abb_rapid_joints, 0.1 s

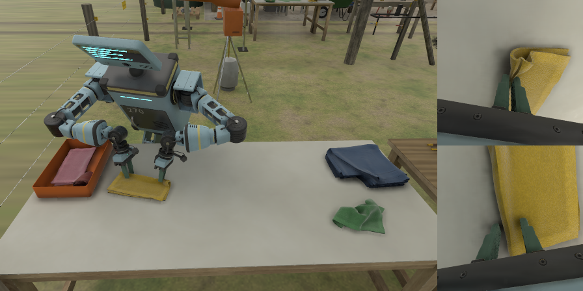R joints 104 15 -93 112 63 -80 8, 409 39 18, 17 18 -97, 98 1 18, 34. L joints 98 62 -85 134 63 -73 -18, 415 215 33, 25 -17 -95, 97 0 25, 6. Torso joints 386. Base. Camera 1294 712 931, -79 -20 -58, -25 97 1
T_ROB_R: MoveAbsJ [104.2,14.5,-93.2,111.8,63.3,-80.1,7.6], vmax, fine, tool0;
T_ROB_R: g_MoveTo 33.6;
T_ROB_L: MoveAbsJ [98.0,62.1,-85.0,133.7,63.0,-73.2,-17.5], vmax, fine, tool0;
T_ROB_L: g_MoveTo 5.7;
Set_torso [385.6];
Set_base [0.0,0.0,0.0];

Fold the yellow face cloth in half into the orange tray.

T_ROB_R: MoveAbsJ [104.0,14.5,-93.6,111.4,62.5,-79.8,7.4], vmax, fine, tool0;
T_ROB_R: g_MoveTo 23.6;
T_ROB_L: MoveAbsJ [98.0,62.0,-85.0,133.5,63.2,-73.2,-17.6], vmax, fine, tool0;
T_ROB_L: g_MoveTo 3.5;
Set_base [-0.1,-0.1,0.0];
